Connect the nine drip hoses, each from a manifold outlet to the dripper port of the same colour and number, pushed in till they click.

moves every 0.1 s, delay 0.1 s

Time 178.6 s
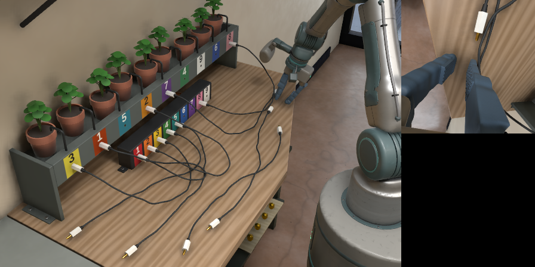C536 R569718605474596514417471548023e601590530

R483500511
R484499510
R489498506
hold
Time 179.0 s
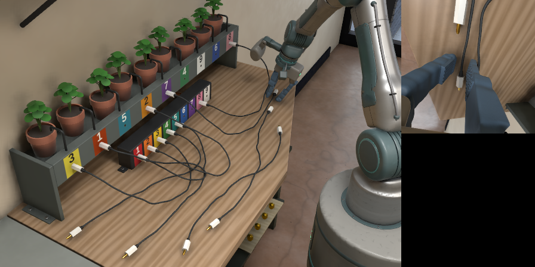C536 R561718611475596514417471548023e598593533

R500498499
hold
hold
R504500503500496500496
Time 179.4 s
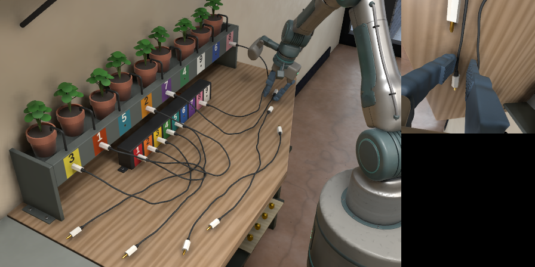C536 R560718611475596514417471547023e597594533

R508502507500492500500
R510503510500490500500
R509503509500491500500
R506503506500494500500
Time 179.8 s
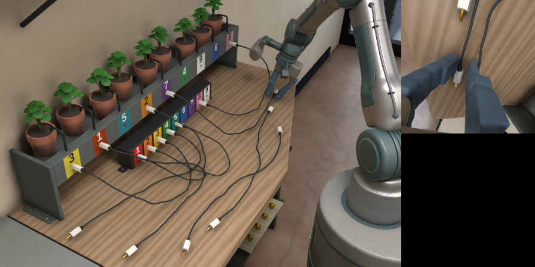C536 R563719614474596512412471539019e598596536

R504504503
hold
hold
R500501501501500501482
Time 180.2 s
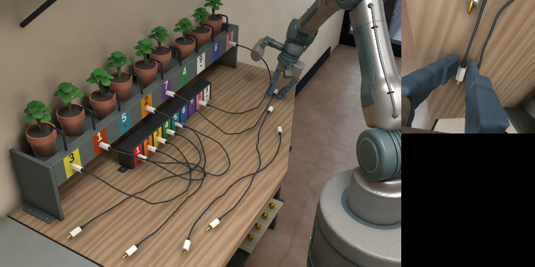C536 R564720615473596510411471535018e599597538

hold
hold
R500501500500500500500
hold
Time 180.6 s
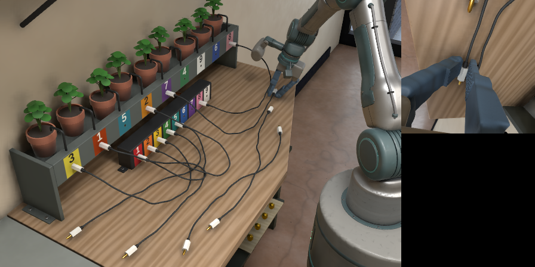C536 R564720616473596511411471535012e599597539

hold
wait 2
R501491496500498500500
R501479493500495500500
R495464486500488500500
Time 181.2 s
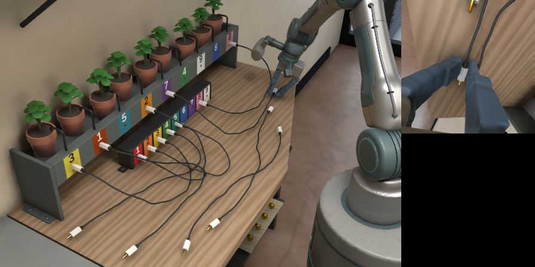C536 R565719616473596510411471534012e599597538

R486456478500481500500
R474457471500475501500
R466463466499472501500
R460472463499471501500
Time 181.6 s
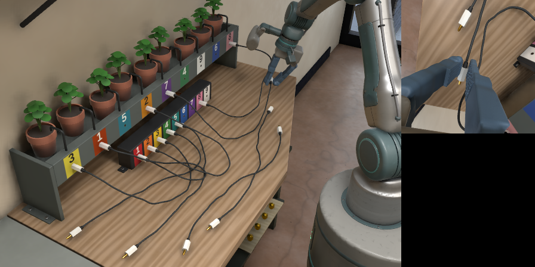C536 R558703607471596503405471508012e600590529

R457479462499471500500
R455487461499471501500
R454494462499471501500
R453503462499471501500
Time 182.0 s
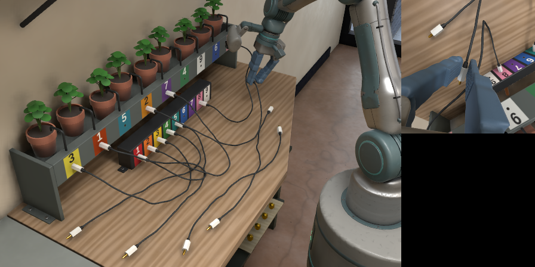C536 R540696592472596491409471470012e594588523

R452509463499471501500
R452517466499472501500
R454523469499472501500
R457529476499474501500
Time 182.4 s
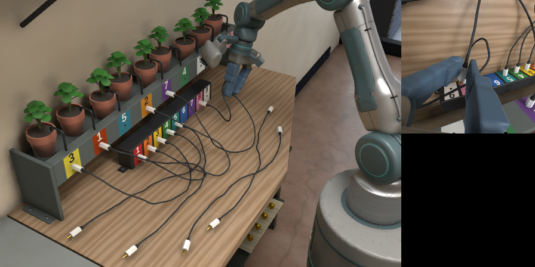C536 R521701578478595480428470437012e583591523

R461531483499476501500
R470527492499483500500
R479520498500490500500
R490510500
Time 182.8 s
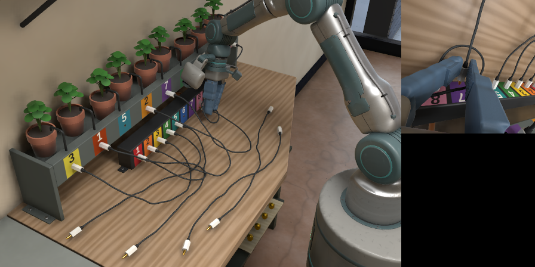C536 R508712573485595473448469420012e570601528

R497503499500499501500
hold
hold
hold
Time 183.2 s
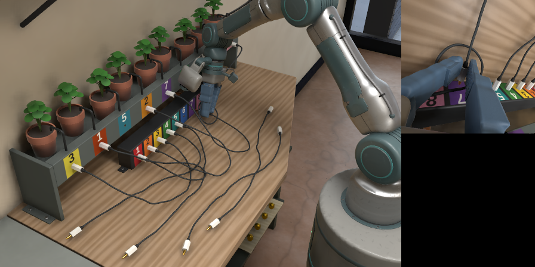C536 R505715573485595472452469418012e567604529

R497499501501500500500
R495499503501499501500
R493499503
R494499502
R494498502
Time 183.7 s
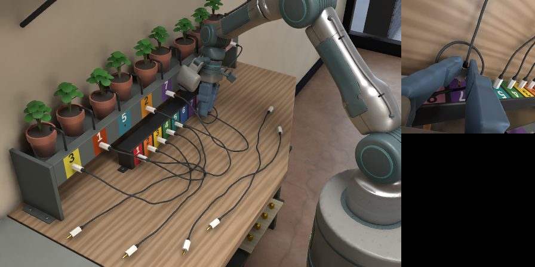C536 R503715574485595473452469418012e566605530

R494498503
hold
hold
hold
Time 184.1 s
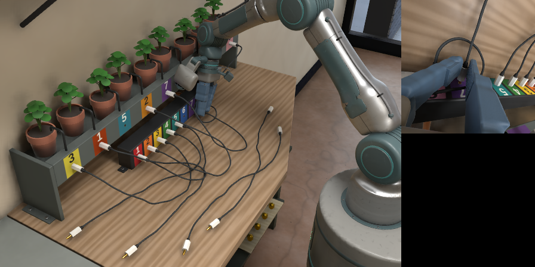C536 R502715575485595472453469418012e565606531

R493499504
R489499506
R487499508502501502500
R487499508
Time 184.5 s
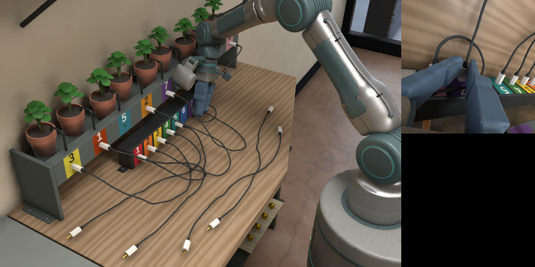C536 R500715575486595472452469418012e564608531

R487499508
hold
hold
R495498503501501500500
R500499500500501499510
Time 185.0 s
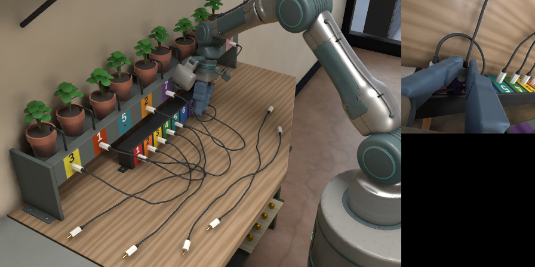C536 R499715576484595473453469417012e564608532

R501499499500501499508
hold
hold
hold
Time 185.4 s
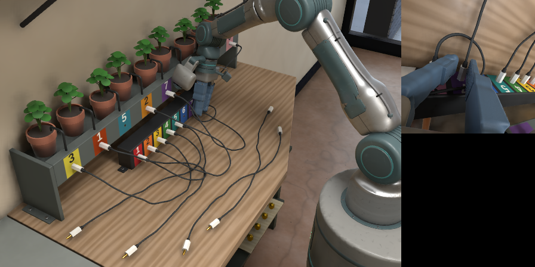C536 R499715576484595473453468417020e564607531

hold
R503491499
R507483498
R516475498500506499500
R524474498500512499500
R533475501500520499500
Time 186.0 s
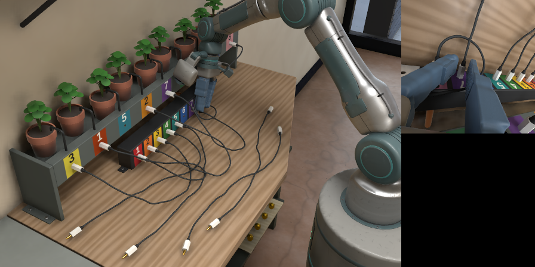C536 R502710576484595473451469419020e567604529

R539478502500526499504
R542484503501530499500
R542488503501531499500
R541493504500532499500
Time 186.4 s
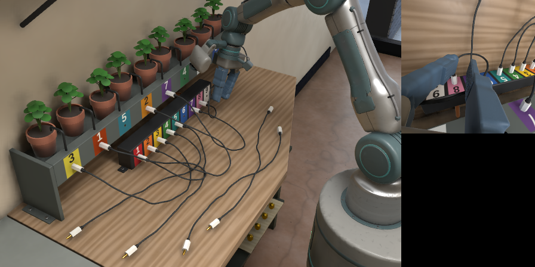C536 R517702577476595480427469439020e580592523

R540495505500532499500
R540497505501531499500
R540499505501531499500
R540501505500531499500
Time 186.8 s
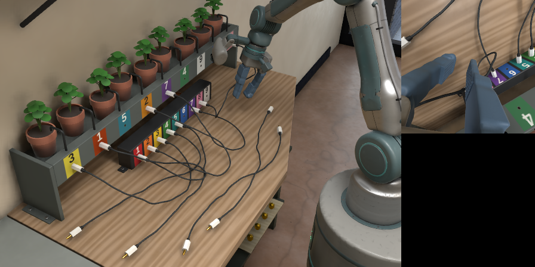C536 R533700579471595492407470477024e591585516

R538503506500531499500
R536506505500531499500
R534508505501531499500
R530513506501530499500
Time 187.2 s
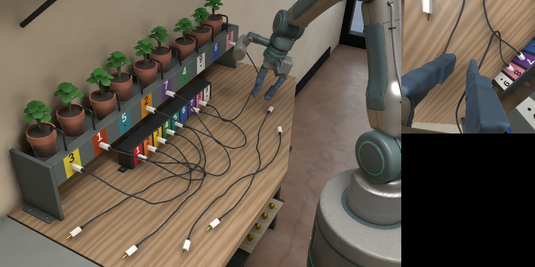C536 R548701582470595505407470519024e598581511

R524517507500528499500
R514521506500522499500
R506520504500514499500
R501512501501507499500
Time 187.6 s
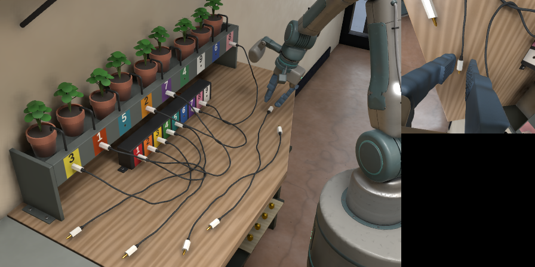C536 R558708585475595516420470553024e600581511

hold
hold
hold
hold
